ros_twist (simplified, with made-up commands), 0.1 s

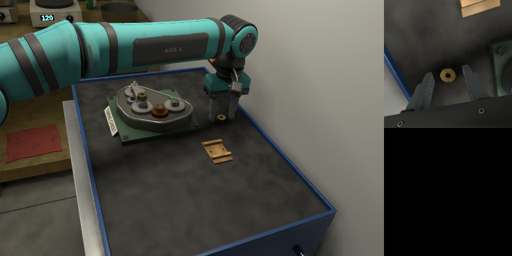R 800 -18 983, 0 0 -100, -95 31 0, 48. Camera 271 -518 1467, 52 61 -60, 80 -60 8

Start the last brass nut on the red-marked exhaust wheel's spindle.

twist: {linear: {x: 0.000, y: 0.006, z: -0.007}, angular: {x: 0.00, y: 0.00, z: 0.00}}
gripper: {position: 0.048}
